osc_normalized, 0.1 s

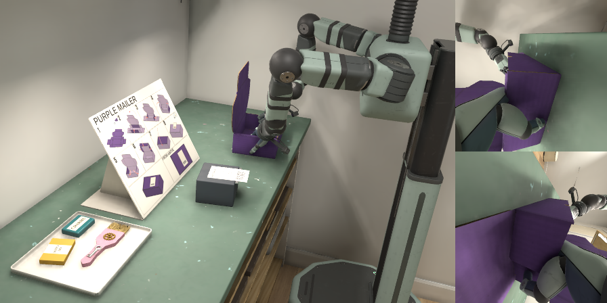R 488 -209 27, 74 2 -68, -3 100 -1, 0, tips 11 27 91, 18 38 89, 6 39 53, -8 37 46. L 464 27 22, 53 -8 -84, -2 99 -10, 5, tips 15 -27 104, 17 -44 103, 3 -45 104, -11 -45 102. Base. Camera 224 1548 699, 19 -89 -41, -97 -24 7

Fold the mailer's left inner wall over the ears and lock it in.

[0.002, 0.001, 0.003, 0.000, 0.000, 0.000, 1.00, 0.000, 0.000, 0.000, 0.001, 0.006, 0.000, 0.000, 0.000, 0.000, 0.000, 0.000, 0.000, 0.007, 0.000, 0.020, 0.052, 0.002, 0.002, 1.00, 0.001, -0.010, -0.005, 0.000, 0.010, -0.003, 0.000, 0.007, -0.001, 0.000, 0.000, 0.000, 0.000, 0.000, 0.000]
